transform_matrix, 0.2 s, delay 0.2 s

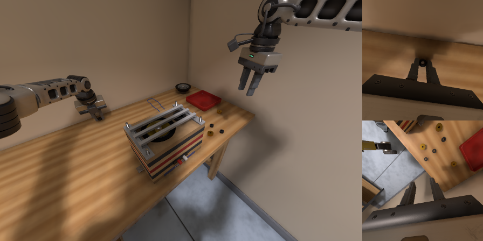R 520 -228 1114, 0 0 -100, 97 23 0, 37. L 625 432 903, 19 13 -97, 57 -82 0, 19. Base. Head 0 40. Camera 125 0 1303, 76 0 -64, 0 -100 0
right matrix: -0.228 0.974 0.001 0.520 0.974 0.228 0.004 -0.228 0.004 0.002 -1.000 1.114; gripper: 0.037
left matrix: 0.800 0.571 0.186 0.625 0.555 -0.821 0.132 0.432 0.228 -0.003 -0.974 0.903; gripper: 0.019
base: 0.000 0.000 0.000
head: -0.002 0.700

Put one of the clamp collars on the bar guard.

right matrix: -0.228 0.974 0.002 0.519 0.974 0.228 0.004 -0.228 0.004 0.003 -1.000 1.115
left matrix: 0.829 0.526 0.191 0.586 0.513 -0.850 0.115 0.385 0.223 0.003 -0.975 0.959; gripper: 0.000
